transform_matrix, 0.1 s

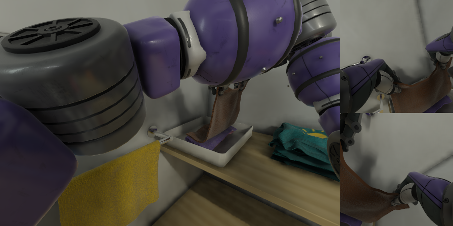R 723 -258 1354, 53 -3 -84, 69 59 41, 0, tips 15 38 127, 25 50 126, 9 51 128, -10 43 56. L 590 -139 1355, 54 -3 -84, -69 -59 -42, 0, tips 14 -39 126, 24 -52 126, 4 -50 126, -10 -43 56. Base. Head 0 15. Camera 166 0 1398, 97 0 -26, 0 -100 0
right matrix: -0.483 0.693 0.535 0.723 0.807 0.589 -0.035 -0.258 -0.339 0.415 -0.844 1.354; gripper: 0.000; thumb: 0.015 0.038 0.127; index: 0.025 0.050 0.126; middle: 0.009 0.051 0.128; ring: -0.010 0.043 0.056
left matrix: 0.483 -0.691 0.537 0.590 -0.807 -0.589 -0.033 -0.139 0.339 -0.418 -0.843 1.355; gripper: 0.000; thumb: 0.014 -0.039 0.126; index: 0.024 -0.052 0.126; middle: 0.004 -0.050 0.126; ring: -0.010 -0.043 0.056
base: 0.000 0.000 0.000
head: 0.000 0.261

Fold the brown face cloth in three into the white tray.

right matrix: -0.486 0.696 0.529 0.721 0.805 0.592 -0.040 -0.259 -0.341 0.407 -0.848 1.353; thumb: 0.017 0.065 0.117; index: 0.021 0.039 0.122; middle: 0.005 0.038 0.121; ring: -0.010 0.042 0.056
left matrix: 0.486 -0.694 0.532 0.589 -0.803 -0.594 -0.041 -0.139 0.344 -0.407 -0.846 1.353; thumb: 0.017 -0.062 0.117; index: 0.021 -0.043 0.122; middle: 0.005 -0.040 0.121; ring: -0.010 -0.042 0.056
head: 0.001 0.264
